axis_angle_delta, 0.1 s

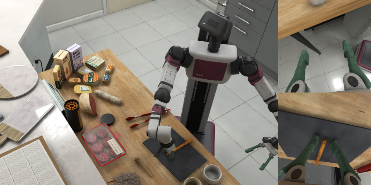R 571 -161 816, -15 14 -98, -69 -72 0, 36. L 502 296 800, 44 -62 -65, -80 -60 3, 100. Camera 1454 -167 2131, -70 -13 -71, -20 98 2

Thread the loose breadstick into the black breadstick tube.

right position: 0.1 0.1 -0.2; gripper: 1.0
left position: 0.1 0.0 -0.1
